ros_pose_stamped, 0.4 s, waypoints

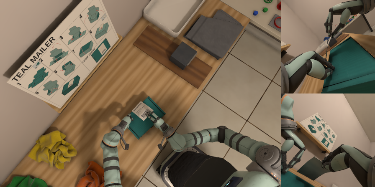R 575 -17 159, 88 5 -47, 47 -14 87, 0, tips 14 34 105, 20 40 105, 3 44 104. L 630 65 89, 1 -34 -94, -34 88 -32, 0, tips 11 -38 102, 21 -42 105, 2 -41 104. Base. Camera 526 97 1197, 15 -15 -98, -69 -72 0
right_pose: {position: {x: 0.5746, y: -0.0166, z: 0.1594}, orientation: {x: 0.638, y: 0.574, z: 0.401, w: 0.321}}
right_gripper: {position: 0.0000}
right_thumb: {thumb_x: 0.0138, thumb_y: 0.0338, thumb_z: 0.1048}
right_index: {index_x: 0.0201, index_y: 0.0403, index_z: 0.1050}
right_middle: {middle_x: 0.0032, middle_y: 0.0443, middle_z: 0.1043}
left_pose: {position: {x: 0.6297, y: 0.0648, z: 0.0888}, orientation: {x: 0.171, y: -0.970, z: 0.172, w: 0.025}}
left_gripper: {position: 0.0000}
left_thumb: {thumb_x: 0.0113, thumb_y: -0.0382, thumb_z: 0.1017}
left_index: {index_x: 0.0211, index_y: -0.0418, index_z: 0.1055}
left_middle: {middle_x: 0.0021, middle_y: -0.0414, middle_z: 0.1041}
base: {forward: 0.0000, left: 0.0000, turn_left: 0.000}

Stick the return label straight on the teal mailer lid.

right_pose: {position: {x: 0.5715, y: -0.0163, z: 0.1675}, orientation: {x: 0.638, y: 0.574, z: 0.400, w: 0.321}}
right_gripper: {position: 0.0001}
right_thumb: {thumb_x: 0.0173, thumb_y: 0.0512, thumb_z: 0.0977}
right_index: {index_x: 0.0160, index_y: 0.0290, index_z: 0.0996}
right_middle: {middle_x: 0.0037, middle_y: 0.0404, middle_z: 0.1027}
left_pose: {position: {x: 0.6301, y: 0.0657, z: 0.0813}, orientation: {x: 0.173, y: -0.970, z: 0.169, w: 0.028}}
left_thumb: {thumb_x: 0.0106, thumb_y: -0.0380, thumb_z: 0.1024}
left_index: {index_x: 0.0207, index_y: -0.0410, index_z: 0.1049}
left_middle: {middle_x: 0.0016, middle_y: -0.0428, middle_z: 0.1059}
base: {forward: -0.0001, left: 0.0001, turn_left: 0.000}
